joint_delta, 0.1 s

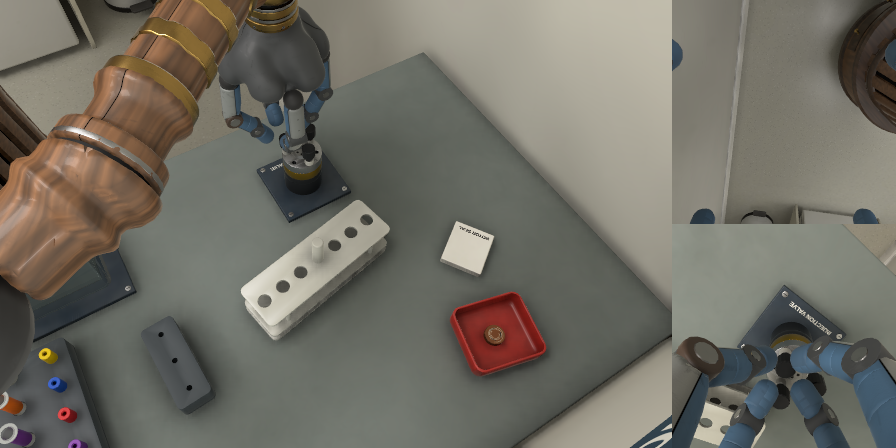R joints 42 88 -85 116 90 -95 47, 598 -125 133, 0 0 -100, 89 45 0, 23, tips 0 -21 179, 21 0 179, 0 21 179, -21 0 179. L joints -102 -66 103 136 82 -115 144, 467 357 108, 1 -1 -100, 0 -100 1, 195, tips 0 110 179, 110 0 179, 0 -110 179, -110 0 179. Torso joints 263. Base. Camera 688 -596 688, -1 50 -86, 100 6 2

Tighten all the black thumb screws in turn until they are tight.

R501499501502500498269500t500500500i500500500m500500500r500500500 L500500501500501500500500 T499 B500500500
